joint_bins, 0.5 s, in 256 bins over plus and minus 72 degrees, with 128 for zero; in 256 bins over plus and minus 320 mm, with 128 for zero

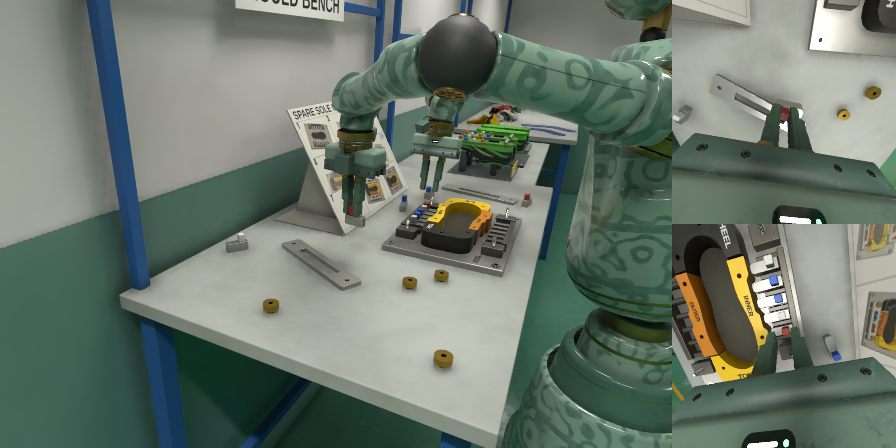R joints 109 29 -106 105 -102 73 -37, 479 -53 93, 0 26 -97, 100 0 0, 20. L joints 120 41 -119 93 -102 87 -77, 548 244 113, 0 0 -100, -99 15 0, 12. Torso joints 253. Base. Camera 198 1003 409, 42 -83 -37, -89 -46 3

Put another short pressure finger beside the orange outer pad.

128 128 128 128 128 128 128 46 128 128 128 128 128 128 128 0 128 127 130 126
